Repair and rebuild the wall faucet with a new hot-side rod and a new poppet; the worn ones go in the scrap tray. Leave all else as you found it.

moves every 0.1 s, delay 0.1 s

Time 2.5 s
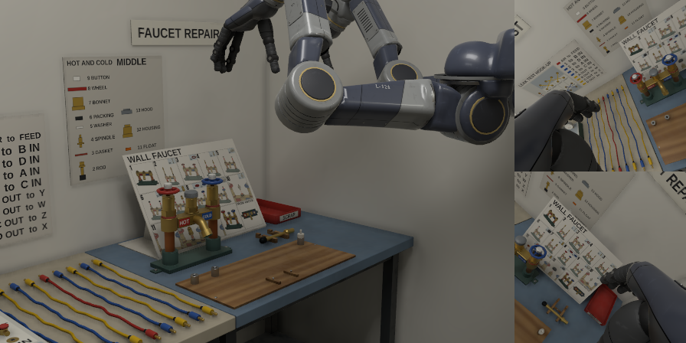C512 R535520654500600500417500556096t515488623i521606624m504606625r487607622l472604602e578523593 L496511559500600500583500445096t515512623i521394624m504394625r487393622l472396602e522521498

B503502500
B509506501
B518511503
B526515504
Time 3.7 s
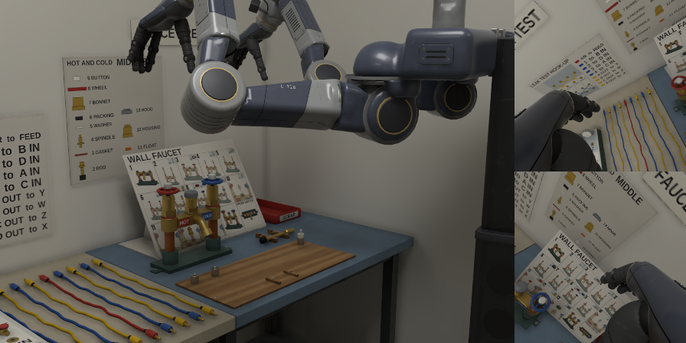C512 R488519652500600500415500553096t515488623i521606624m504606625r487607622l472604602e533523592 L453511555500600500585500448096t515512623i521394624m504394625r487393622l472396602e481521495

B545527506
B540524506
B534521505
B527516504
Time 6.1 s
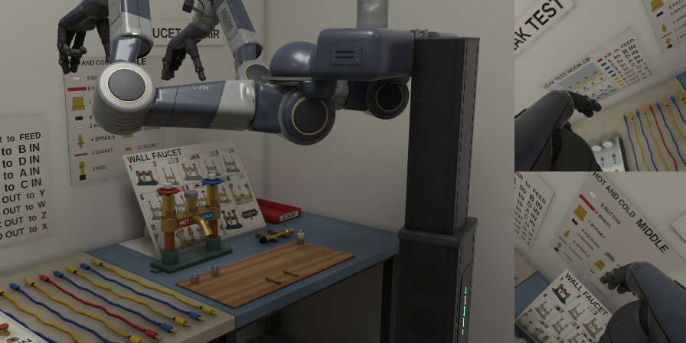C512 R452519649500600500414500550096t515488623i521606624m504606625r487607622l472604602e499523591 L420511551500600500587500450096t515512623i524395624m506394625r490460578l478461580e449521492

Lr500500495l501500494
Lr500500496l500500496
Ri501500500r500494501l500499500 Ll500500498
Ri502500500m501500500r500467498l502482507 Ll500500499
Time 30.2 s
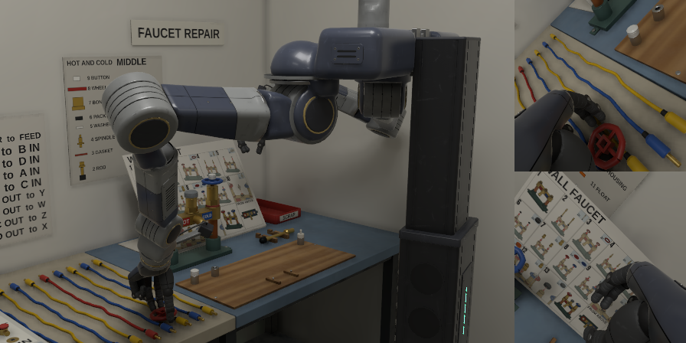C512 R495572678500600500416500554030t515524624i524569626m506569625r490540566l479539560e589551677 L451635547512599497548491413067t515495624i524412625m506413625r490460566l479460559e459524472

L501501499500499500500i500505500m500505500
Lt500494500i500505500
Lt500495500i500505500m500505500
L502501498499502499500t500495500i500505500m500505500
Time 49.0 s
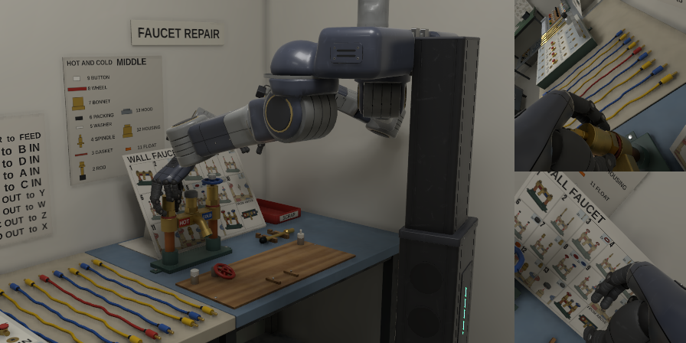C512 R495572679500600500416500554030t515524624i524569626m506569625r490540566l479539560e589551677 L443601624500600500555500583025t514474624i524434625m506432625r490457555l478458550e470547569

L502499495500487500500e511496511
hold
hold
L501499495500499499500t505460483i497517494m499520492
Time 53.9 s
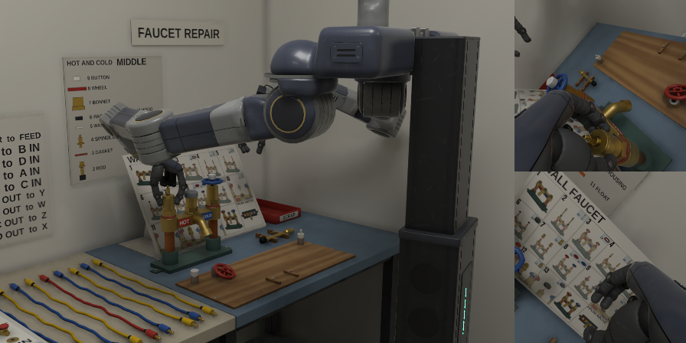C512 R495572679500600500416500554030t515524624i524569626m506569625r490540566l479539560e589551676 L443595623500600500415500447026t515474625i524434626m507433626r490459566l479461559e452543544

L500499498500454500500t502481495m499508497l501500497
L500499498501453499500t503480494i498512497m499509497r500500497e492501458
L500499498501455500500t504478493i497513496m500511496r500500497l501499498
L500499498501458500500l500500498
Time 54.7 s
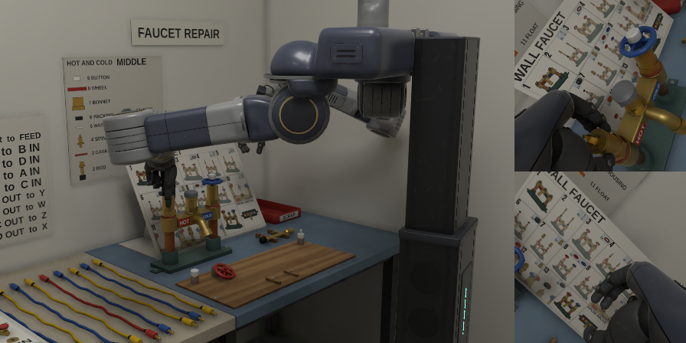C512 R495572679500600500416500554030t515524624i524569626m506569625r490540566l479539560e589551677 L443595623500600500524500403023t514472624i524435626m506434625r491460559l479460553e445540518

L500499498500461501500
L500499498499457501500r499499499l500499499
L500499498499453500500
L500499498500449500500e510501545
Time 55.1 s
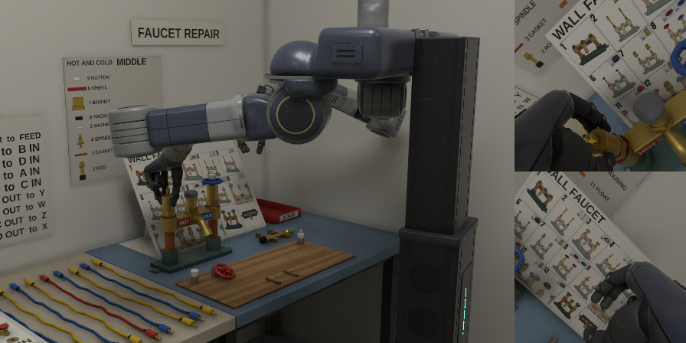C512 R495572679500600500416500554030t515524624i524569626m506569625r490540566l479539560e589551677 L443595623500600500581500441023t515473624i524435626m506434625r490458557l478459552e446539530

L500499498500446500500i497515495r500499499l500499499
L500499498500444500500e520503553
L500499498499444500500
L500499498499445500500
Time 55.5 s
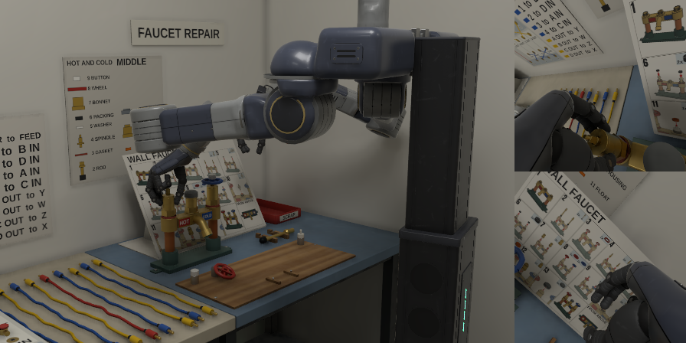C512 R495572678500600500416500554030t515524624i524569626m506569625r490540566l479539560e589551677 L443595623500600501598500519023t515474624i524436626m506435625r490457556l478458551e454540551

L500499497500446500500e530503545
L501499497500451500500
L501499498500457500500
L501499498500466500500
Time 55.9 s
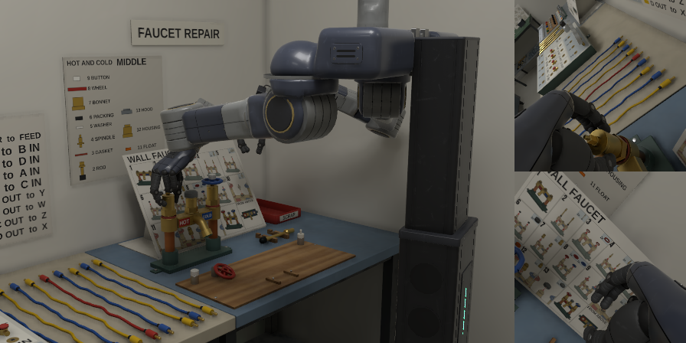C512 R495572679500600500416500554030t515524624i524569626m506569625r490540566l479539560e589551677 L443595623500600500559500581023t515473624i523436626m506435625r490457556l478458551e466541568

L501499498500482500500
L501499498500495500500
hold
hold
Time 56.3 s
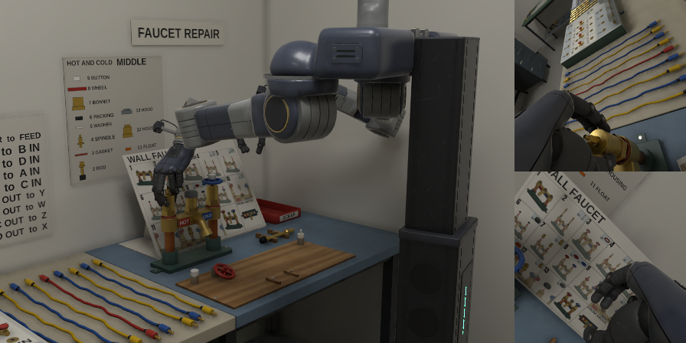C512 R495572678500600500416500554030t515524624i524569626m506569625r490540566l479539560e589551677 L443595623500600500545500589023t515474624i524436626m506435625r490457556l478458551e470541571

L501499498500500500500t502486497i499508498m500506498
L501499498500502500500t500498500i500501500m500501500
L500499498500517500500t500501500i500499500m500499500
L500499498501533500500t500502500i499498500m500498500e475501476
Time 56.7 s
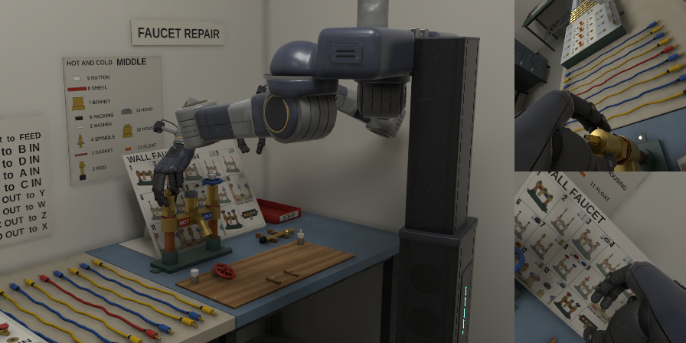C512 R495572678500600500416500554030t515524624i524569626m506569625r490540566l479539560e589551677 L443595623500600500548500588026t516475625i524434626m506434625r490457556l478458551e470541572

L500500498501543500500t499503499i499497499m500497499
L500500498500548500500t499505500i500494500m500495500r500501501l500501501
L500500498500549500500t499504500i500495500m500496500r500503503l500500503e473496463
L500499498500549500500t500501500r500502506l500501504
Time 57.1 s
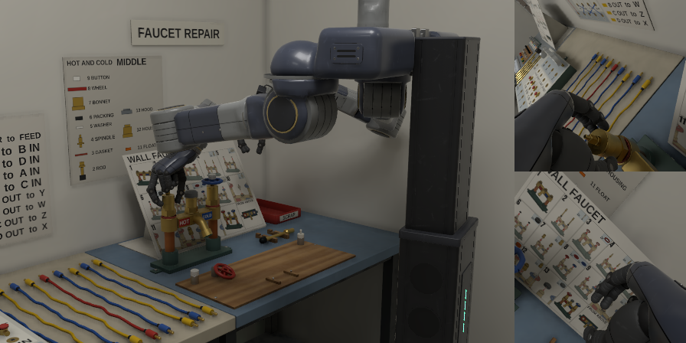C512 R495572678500600500416500554030t515524624i524569626m506569625r490540566l479539560e589551677 L443595623500600500595500532036t515479624i523428626m506429625r490459557l478458552e456541554

L501499498500549500500r500501504l501502506
L501499498500550500500i500500499r500500503e480495454
L501500498500550499500r500500502l500500502
L500499499500549499500r500500502l500500502e488497456
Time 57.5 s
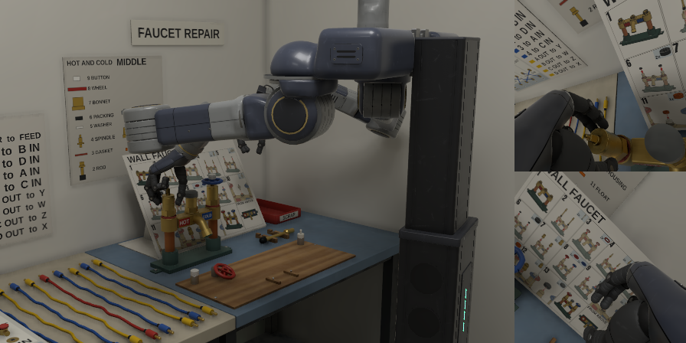C512 R495572678500600500416500554030t515524624i524569626m506569625r490540566l479539560e589551677 L443595623500600499594500467036t515479624i523428625m506428625r490460562l479460558e449539540

L500499499501547500500r500500502
L500499499501545500500r500500502l501501502e494494466
L500499499501542499500r500500502e496492476
L498498499501539499500r500500502
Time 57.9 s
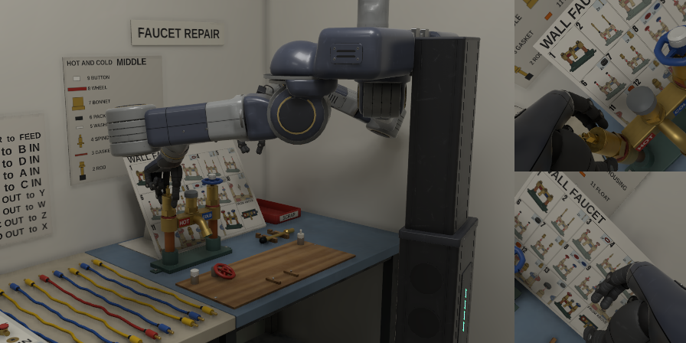C512 R495572678500600500416500554030t515524624i524569626m506569625r490540566l479539560e589551677 L444595623500600499544499410036t515479624i523428625m506428625r490460565l479461560e445536521

L499498500501536500500
L499499500501535500500
L500500499501536499500
L500499499500537499500
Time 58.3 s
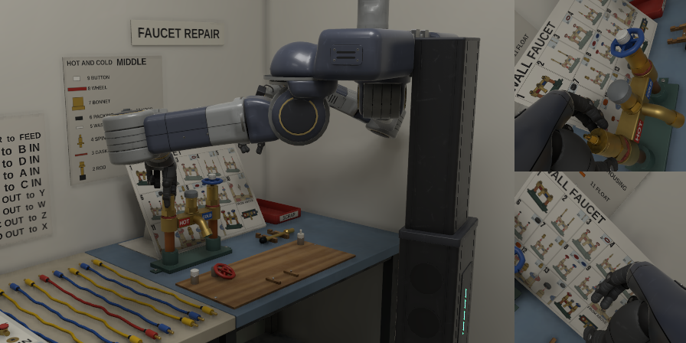C512 R495572678500600500416500554030t515524624i524569626m506569625r490540566l479539560e589551677 L443595623500600500491500400036t515479624i523428625m506428625r490460566l479461560e446542519

L500499499500541500500e505510525
L500500499500545501500
L501500499501547501500
L501500499500548500500
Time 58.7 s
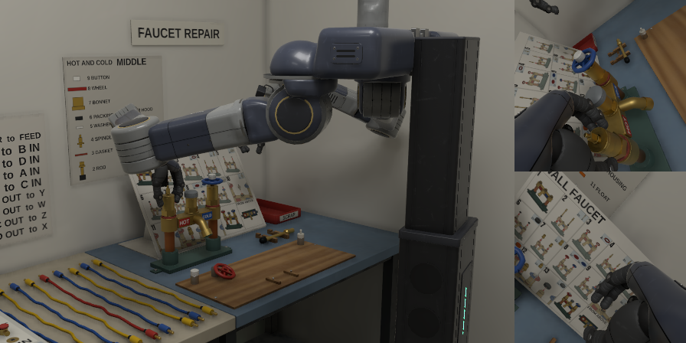C512 R495572678500600500416500554030t515524624i524569626m506569625r490540566l479539560e589551677 L443595623500600500433500426036t515479624i523428625m506428625r490460566l479461560e448545533

L501499499500536500500e513487546
L502498499500516500500
hold
hold
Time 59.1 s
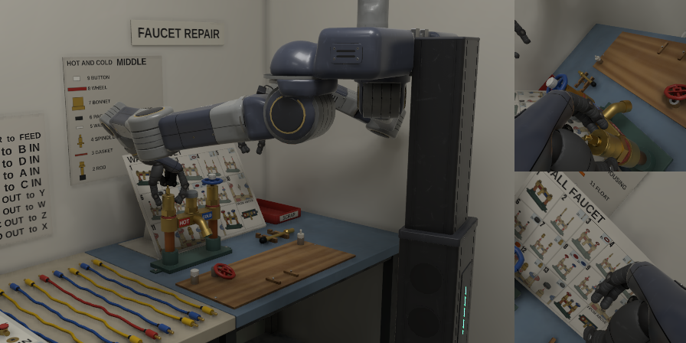C512 R495572679500600500416500554030t515524624i524569626m506569625r490540566l479539560e589551677 L443595623501600500413501451036t515479624i523428625m506428625r490460566l479461560e451542544

hold
hold
Lt500496500i500504500m500505500
hold
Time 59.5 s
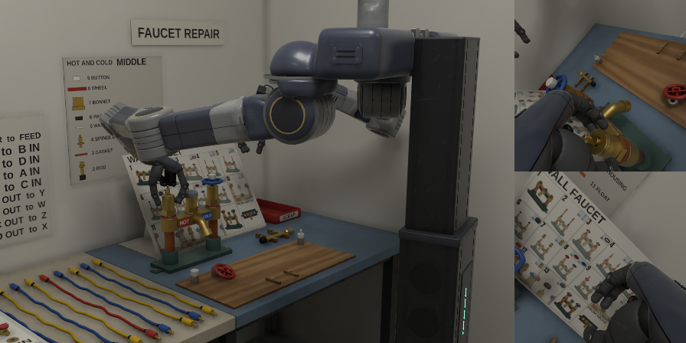C512 R495572678500600500416500554030t515524624i524569626m506569625r490540566l479539560e589551677 L443595623500600500413500451036t515479624i523428625m506428625r490460566l479461560e451542545

Lt500496500i500504500m500505500
L500499498501501500500t500496500i500504500m500505500
Lt500501500m500501500
L500500498500497500500i500501500m500500499
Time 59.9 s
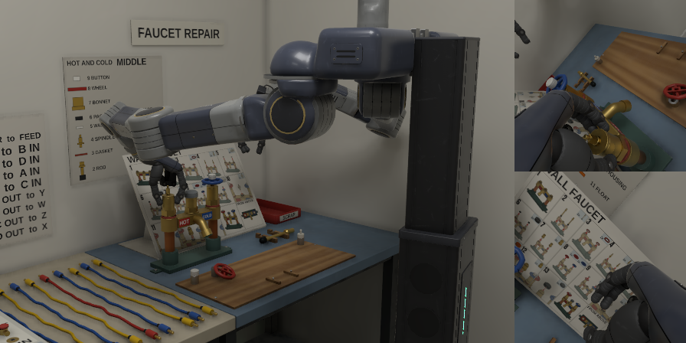C512 R495572678500600500416500554030t515524624i524569626m506569625r490540566l479539560e589551677 L443595623500600501412501452027t515475624i523433625m506433626r490460566l479461560e451542545

L500500498499479501500t500492498i500502499m500505498r500500499l500500499
L500500498500461500500t501483496i499506498m500509497r500500497l500500497
L500499497501454500500t502479494i499509497m499511496e488506451
L500498498501453500500t503479494i499510498m499511496r500500497l501500497
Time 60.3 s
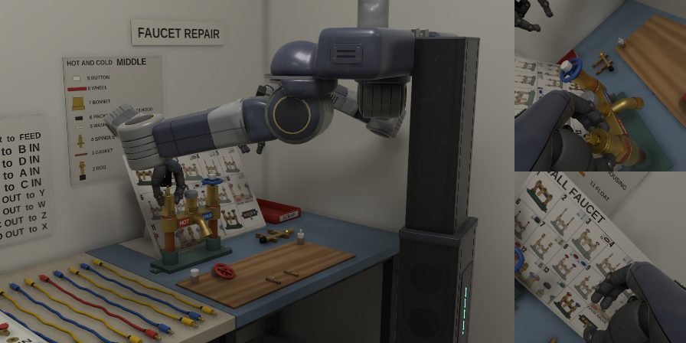C512 R495572678500600500416500554030t515524624i524569626m506569625r490540566l479539560e589551677 L443595623500600500444500417024t514472624i524433625m506434625r490460564l479461557e447545529

L501498499501455500500r500500497l501499497
L501499499501459500500i498511497m500512496r500500497e495485479
L501499499501463500500r500500497l500500498e497486488
L501499499501464500500m500511496r500500497l500500498
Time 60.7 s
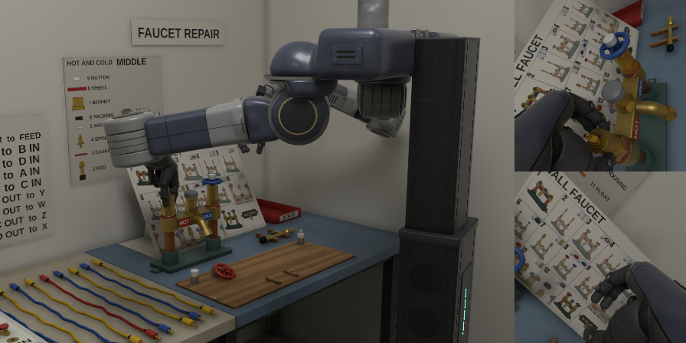C512 R495572678500600500416500554030t515524624i524569626m506569625r490540566l479539560e589551677 L443595623499600500496500400023t515472624i524434625m506434625r490460560l479460555e446541520

L501499498500464499500
L501499498500464499500i499510497r500499498l500499498
L501499499500463500500e500491516
L501499499500458500500
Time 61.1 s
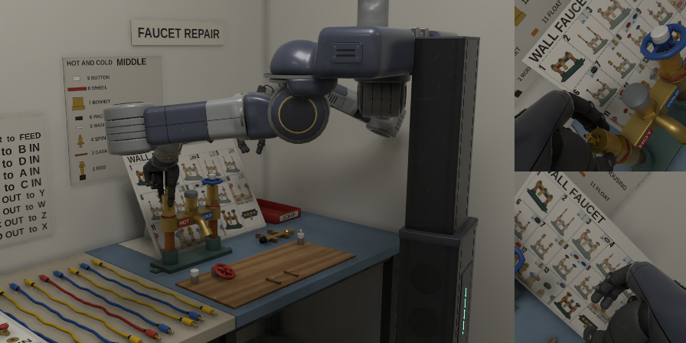C512 R495572678500600500416500554030t515524624i524569626m506569625r490540566l479539560e589551676 L443595623500600500547500412024t515473624i524434625m506434625r490460558l479460552e445536520

L501499499500452500500r499499499l500499499
L500499499500447500500e510500546
L500499499500445500500
L500499499499444500500r500498499
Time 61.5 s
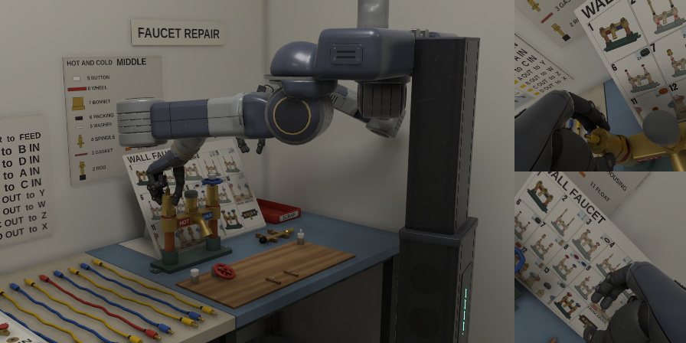C512 R495572678500600500416500554030t515524624i524569626m506569625r490540566l479539560e589551677 L443595623500600501597500475024t515473624i524434625m506435625r490459557l478458551e449536540

L500499499499444500500e525506553
L499499499499444500500
L499499499500445500500
L500499498500450500500e531504541
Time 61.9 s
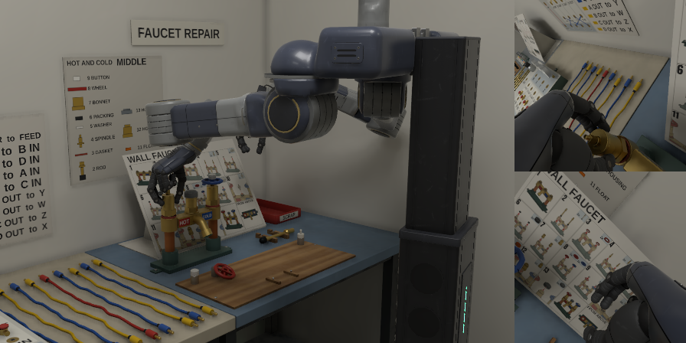C512 R495572678500600500416500554030t515524624i524569626m506569625r490540566l479539560e589551677 L443595623500600500584500554024t513473624i524435625m506435625r490457556l478458551e460539560

L500499498500455500500
L500499498500463499500t505479494i498508498
L500499498500479499500
hold
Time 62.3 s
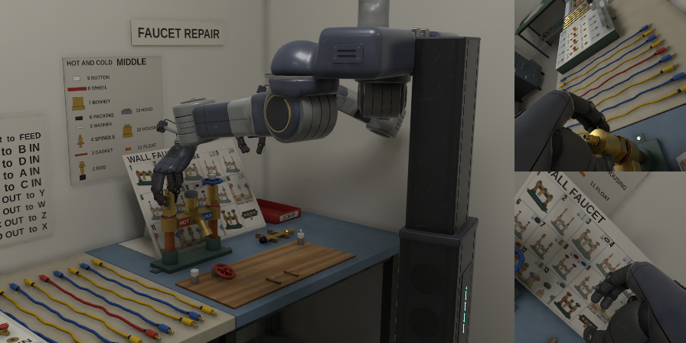C512 R495572678500600500416500554030t515524624i524569626m506569625r490540566l479539560e589551677 L443595623500600500548500588024t514473624i523434625m506434625r490457556l478458551e469539570

hold
L500499498500499500500t505481494m500510496
L500499498500501500500t502491498i500504499m500504498
L500499498500515499500t499500500i500499500m500499500
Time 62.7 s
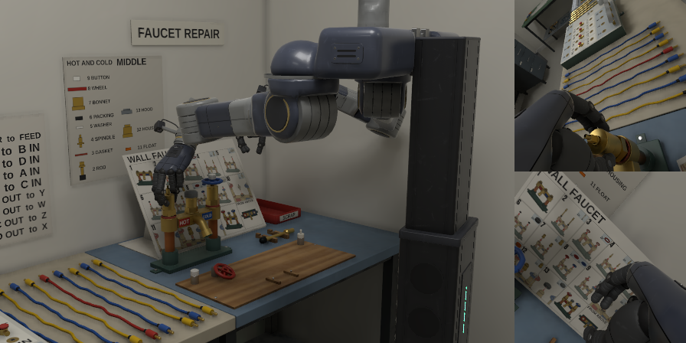C512 R495572678500600500416500554030t515524624i524569626m506569625r490540566l479539560e589551677 L443595623499600500546501589024t515473624i523434625m506434625r490457556l478458551e470539572

L500499498500531499500t499502500i500498500m500498500e477499478
L500499498500541499500t500503500i500497500m500497500
L500500497500546499500t500503500i500496500m500497500
L501500497500549499500t500503500i500498500m500497500e472495462
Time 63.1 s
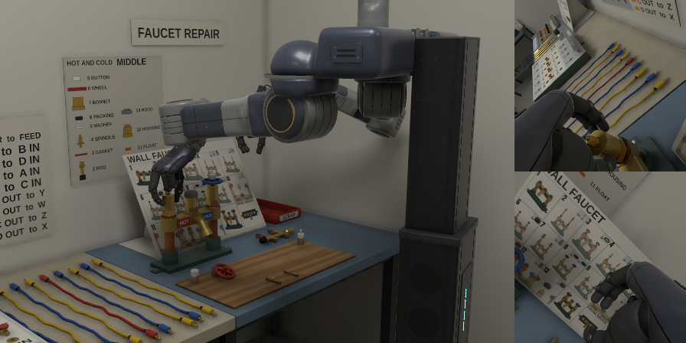C512 R495572678500600500416500554030t515524624i524569626m506569625r490540566l479539560e589551677 L443595623499600500581501558030t514476624i523431625m506431625r490457556l478458551e462539563

L501500498500550500500
L501500498500549500500e478492460
L502500498500549499500i500499500m500499500r500502504l501502502
L501499499500550499500t501500500r500501504l500502505e484496456
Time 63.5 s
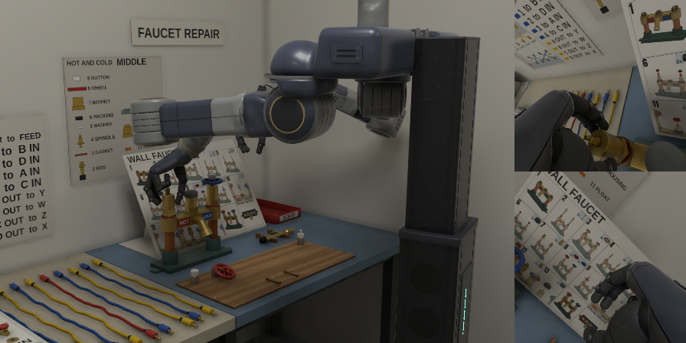C512 R495572678500600500416500554030t515524624i524569626m506569625r490540566l479539560e589551676 L443595623500600500598500478035t514479624i523429625m506429625r490458557l478459552e449536541

L501499499501550500500r500502507l501502505
L500499498501547500500l500501502e491499459
L500499498501544499500r500500503l500500502e494496466
L500499499501541499500r500500502l500500502e497495477
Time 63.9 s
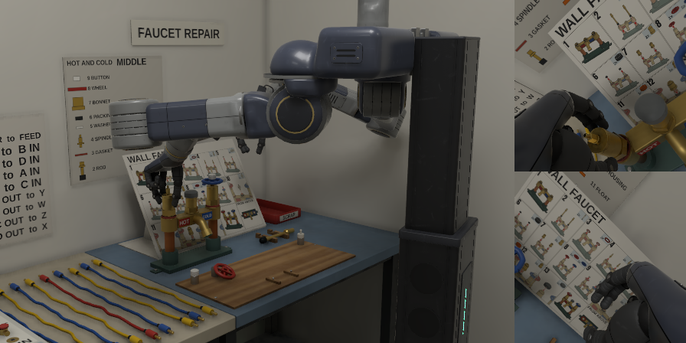C512 R495572678500600500416500554030t515524624i524569626m506569625r490540566l479539560e589551677 L443595623499600499559500419035t515479624i523428625m506428625r490460563l478461556e445534524

L500499500501538499500r500500502
L500499500501536500500l501500502
L499499499501536500500r500500501
L499499499500536499500r500500501
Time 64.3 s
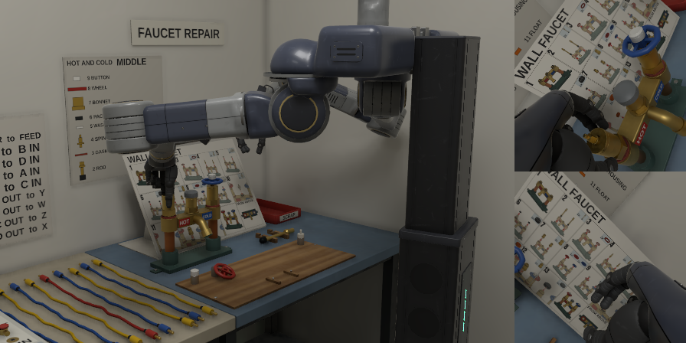C512 R495572678500600500416500554030t515524624i524569626m506569625r490540566l479539560e589551676 L443595623499600500507500400035t515479624i523428625m506428625r490460565l479461559e445537519

L500499499500537500500l500500501
L501499500500540500500
L501500499500544500500e505507534
L501500499500547500500
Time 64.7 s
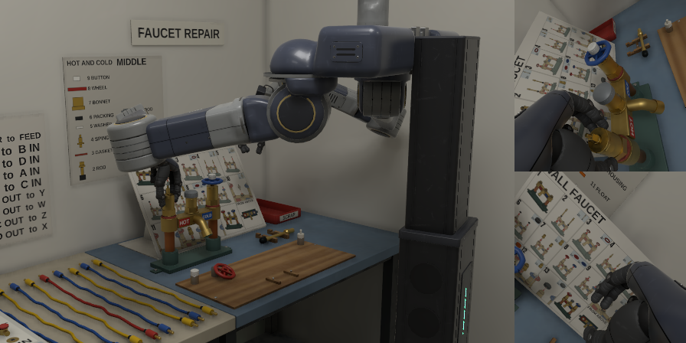C512 R495572678500600500416500554030t515524624i524569626m506569625r490540566l479539560e589551676 L443595623500600499450500414035t515479624i523428625m506428625r490460566l479461560e447544528

L500498499501546500500
L501499499501539500500
L502499499500521501500
L501499498500506501500
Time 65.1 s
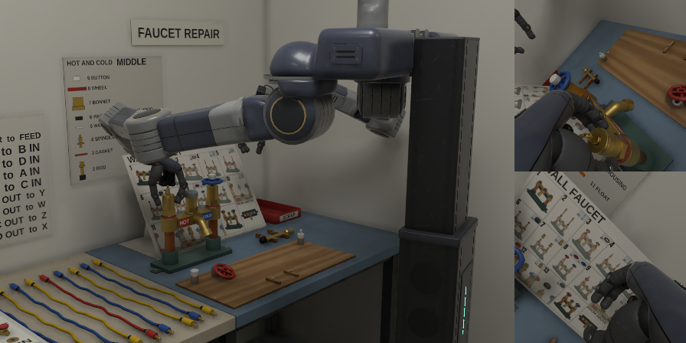C512 R495572679500600500416500554030t515524624i524569626m506569625r490540566l479539560e589551677 L443595623501600501413501451035t515479624i523428625m506428625r490460566l479461560e451542544

L500499497
hold
hold
Lt500498500i501502500m500503500
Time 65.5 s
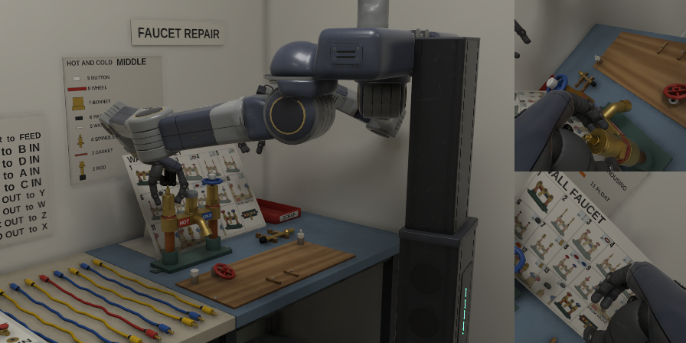C512 R495572678500600500416500554030t515524624i524569626m506569625r490540566l479539560e589551677 L443595623500600501413501451035t515479624i523428625m506428625r490460566l479461560e451542545

L501499499500499500500t500495500i501504500m500505500
L501499498500500500500i500504500m500505500
L501500498500502500500t500496500i500505500m500505500
L501500498500501500500t500501500i500505500m500503500
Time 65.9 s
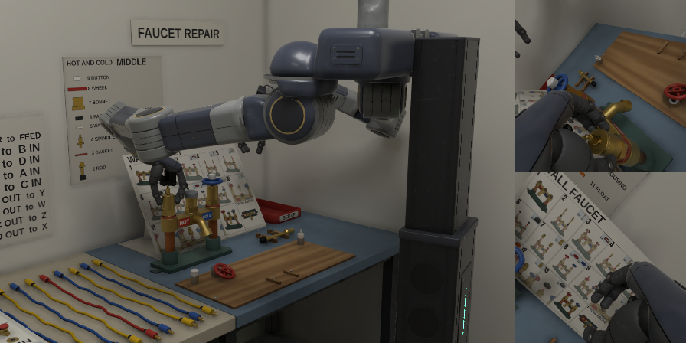C512 R495572678500600500416500554030t515524624i524569626m506569625r490540566l479539560e589551677 L443595623500600500412500452027t515475624i524433625m506433626r490460566l479461560e452542545

L500500498500496500500t500499500i499500500m500501500
L499500498500479501500t501490498i499502499m500504498r500500499l500500499e490501475
L499500498500462501500t502481495i499506498m500508497r500500497l501500497
L500499497500454500500t502477493i499511497m500511496
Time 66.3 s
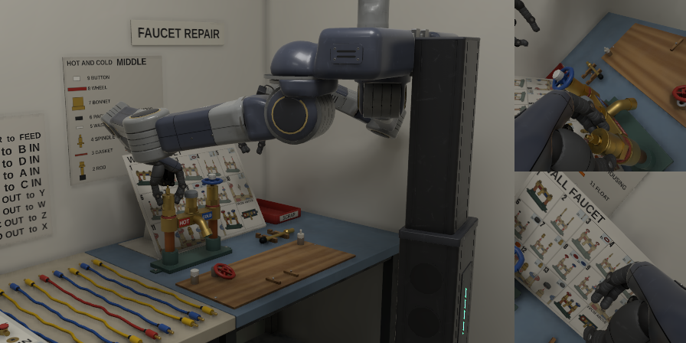C512 R495572679500600500416500554030t515524624i524569626m506569625r490540566l479539560e589551677 L443595623499600500424499435025t514474624i524433625m506434625r490460566l479461559e450542540

L501499498501453499500i499512497r500500497l501499497e492500458
L501499498501455500500i498513496m499512495r500500497l501500497
L501499498501460500500t504479493r500500497l500500498e495483477
L501499499501463500500r500500497l500500498
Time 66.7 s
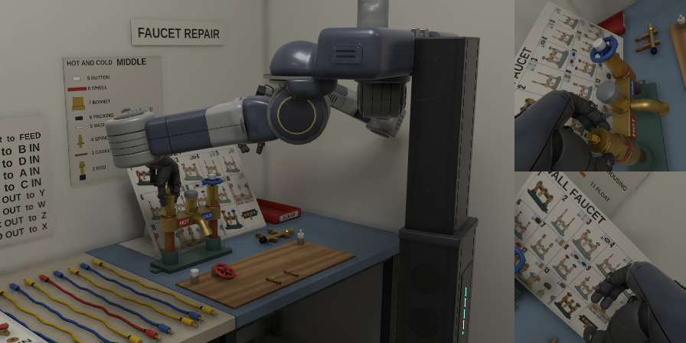C512 R495572678500600500416500554030t515524624i524569626m506569625r490540566l479539560e589551677 L443595623500600500488500401023t513472624i524434625m506434625r490460561l479461555e445539520

L501499499501465500500e498483496
L501499499500466500500i498512497m500511496r500499497l500499498
L501499499500465500500
L501499499500464500500
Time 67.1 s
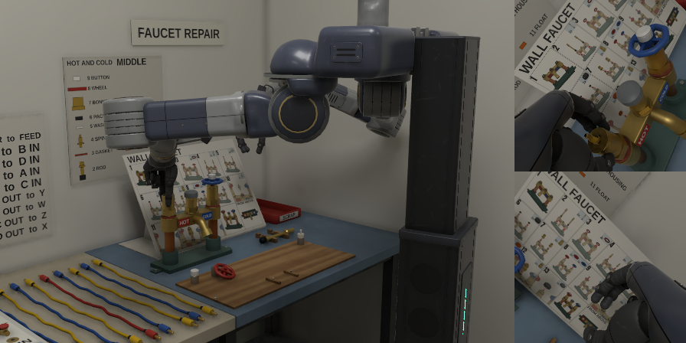C512 R495572678500600500416500554030t515524624i524569626m506569625r490540566l479539560e589551676 L443595623500600500539500408023t514472624i524433625m506434625r490459558l479460553e445533521

L501499499500460500500r499499498l500499499e502495522
L501499499500455500500
L500499500500450500500e509501543
L500499500500447500500t504479494r500498499l500499499
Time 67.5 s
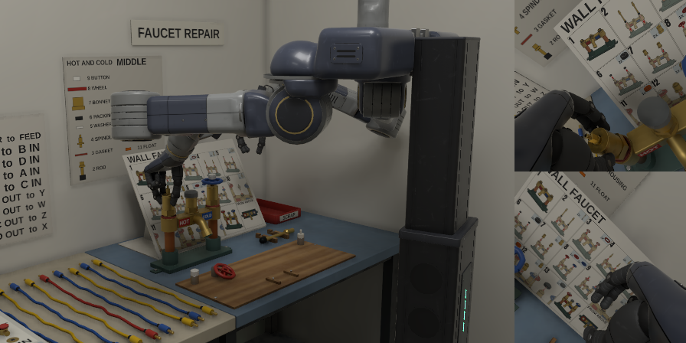C512 R495572678500600500416500554030t515524624i524569626m506569625r490540566l479539560e589551677 L443595623500600500582500443023t514473624i524434625m506435625r490458556l478459552e446532529

L500499499500445500500e518505551
L500499499500444500500t505477493
L500499499499444500500e527508550
L500499499499444500500
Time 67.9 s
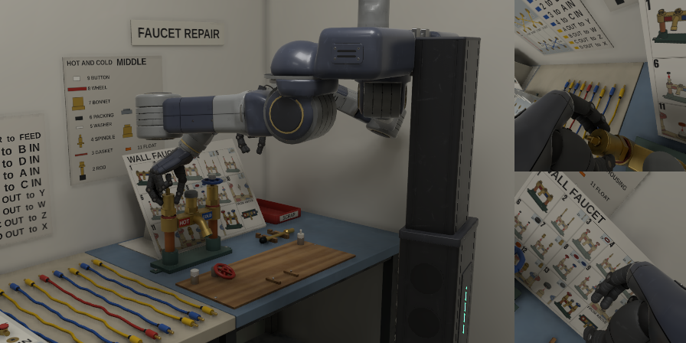C512 R495572678500600500416500554030t515524624i524569626m506569625r490540566l479539560e589551677 L443595623500600500595500531023t513474624i524435625m506436625r490457556l478458551e455535554

L500499499500448500500
L500499499500454500500e531503537
L500499499500459500500
L500499499500474500500
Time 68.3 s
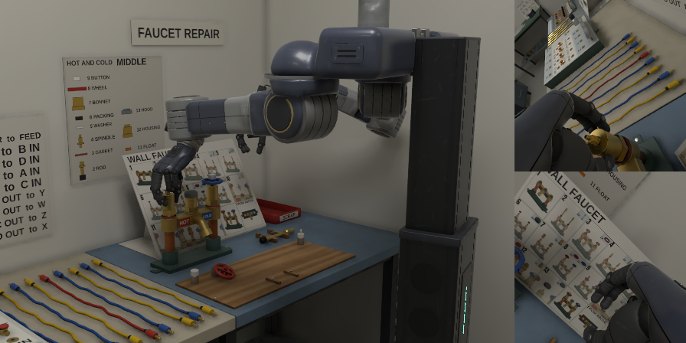C512 R495572678500600500416500554030t515524624i524569626m506569625r490540566l479539560e589551677 L443595623499600500559500581023t513473624i523435625m506435625r490457556l478458551e465537567

L500499498500490499500t508477493i499510497
hold
hold
L499499499500499500500t505481495i498509498m499508497
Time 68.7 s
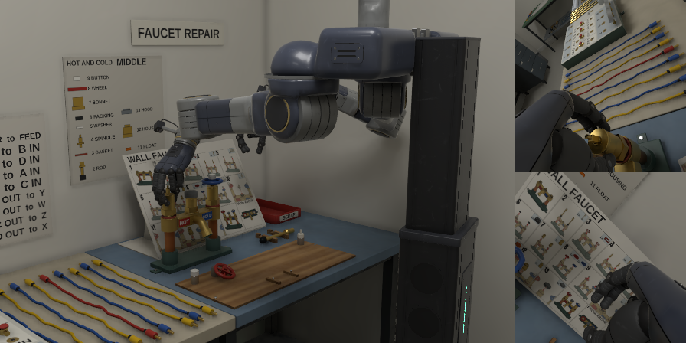C512 R495572678500600500416500554030t515524624i524569626m506569625r490540566l479539560e589551677 L443595623500600500545500589023t514473624i524435625m506435625r490457556l478458551e470537572

L499499499500501500500t501493498i499503499m500503499
L499499499500516500500t500501500i500499500m500499500
L499499498501532499500t500502500i500498500m501498500
L499499498501541499500t500503500i500498500m500497500e471495470
